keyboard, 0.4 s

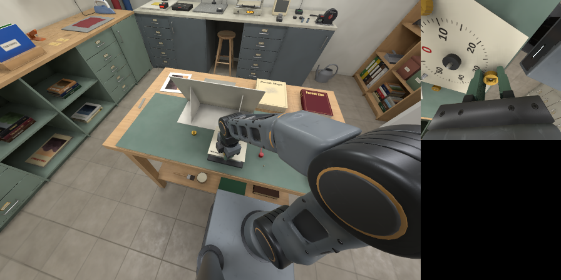R 70 533 294, 0 100 0, 40 0 -92, 26. Camera 630, 0 83 56, 100 0 0

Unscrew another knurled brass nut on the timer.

> q47 l1 x6
